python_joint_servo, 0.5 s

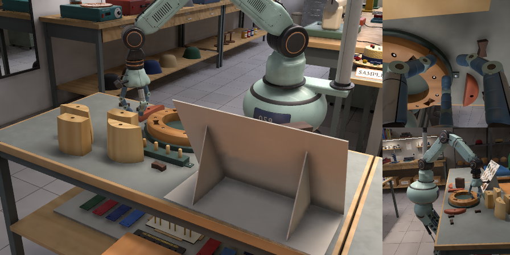R joints 41 41 85 7 50 76, 414 -373 93, -1 3 -100, -54 -84 -2, 38, tips 0 -27 147, 24 13 147, -24 14 147. Torso joints 290. Base. Camera 1463 437 591, -80 -45 -39, -50 87 2
arm.servo_j([0.723, 0.721, 1.490, 0.125, 0.874, 1.334])
arm.gripper.move(0.038)
arm.move_thumb(0.000, -0.027, 0.147)
arm.move_index(0.024, 0.013, 0.147)
arm.move_middle(-0.024, 0.014, 0.147)
torso.move(0.290)
base.move(0.000, 0.000, 0.000)

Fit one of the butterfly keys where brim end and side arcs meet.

arm.servo_j([0.834, 0.902, 1.264, 0.119, 0.904, 1.028])
arm.gripper.move(0.020)
arm.move_thumb(0.000, -0.021, 0.146)
arm.move_index(0.018, 0.010, 0.145)
arm.move_middle(-0.018, 0.010, 0.145)
